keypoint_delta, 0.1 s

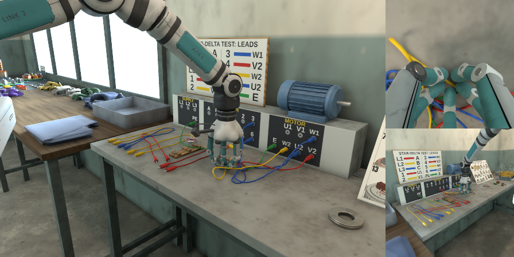R 96 383 817, 0 100 0, 57 1 82, 17, tips 0 -17 145, 16 -5 145, 10 13 145, -9 13 145, -15 -5 145. Camera 403, 0 31 95, 100 1 0

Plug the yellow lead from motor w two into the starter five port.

R500506501496500494503500504t500498501i504499502m502503502r498503502l496499502
